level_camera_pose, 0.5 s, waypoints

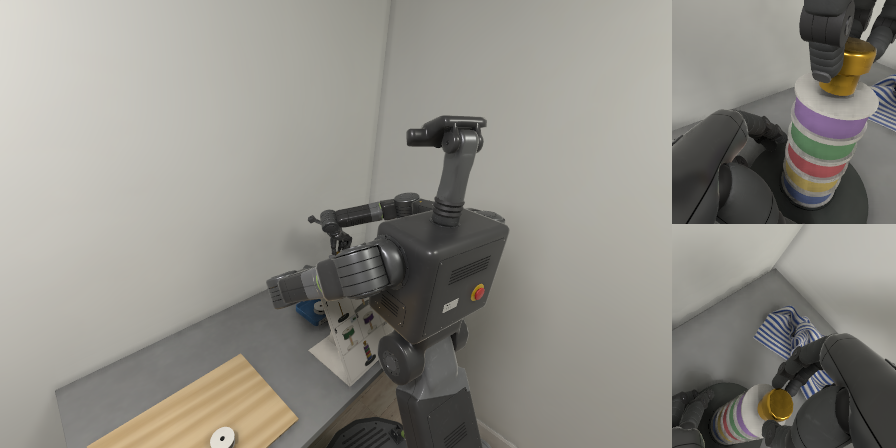R 47 667 1164, 0 100 0, 54 0 84, 30, tips 15 25 124, 24 70 125, 6 71 125, -10 41 57, -22 41 51. L 26 799 1154, 59 74 33, 41 7 -91, 87, tips 16 3 125, 23 -99 126, 7 -99 125, -10 -40 66, -22 -39 59. Base. Camera 828, 2 41 91, 100 -6 0
R512667541500600500554500584030t500500500i500500500m500500500r500500500l500500500 L507700539559574533541507409087t500500500i500500500m500500500r500500500l500500500 B500500500

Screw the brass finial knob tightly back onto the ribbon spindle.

R512667541500600499455501589038t500495500i500504500m500503500r499501506l501497506 L506701539558574533541508409072t494496500m500501501l501499499
